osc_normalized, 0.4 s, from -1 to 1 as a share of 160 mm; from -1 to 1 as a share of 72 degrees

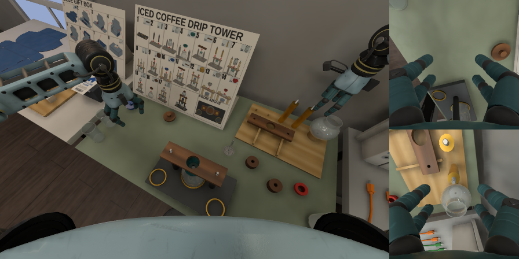R 491 -471 924, 0 1 -100, 75 -66 0, 70, tips 19 -43 131, 19 43 131, -19 43 131, -19 -44 131. L 463 239 892, 0 0 -100, 71 -71 0, 62, tips 19 39 131, 19 -39 131, -19 -39 131, -19 39 131. Base. Head 0 58. Camera 122 -1 1336, 53 0 -85, 0 -100 0

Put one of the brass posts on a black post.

[0.006, 0.018, -0.166, 0.000, 0.000, 0.000, 0.18, 0.000, 0.082, 0.000, 0.000, -0.077, 0.000, 0.000, -0.080, 0.000, 0.000, 0.077, 0.000, 0.000, 0.000, 0.000, 0.000, 0.000, 0.000, -0.12, 0.000, 0.000, 0.000, 0.000, 0.000, 0.000, 0.000, 0.000, 0.000, 0.000, 0.000, 0.000, 0.000, 0.000, 0.000, 0.000, 0.000]
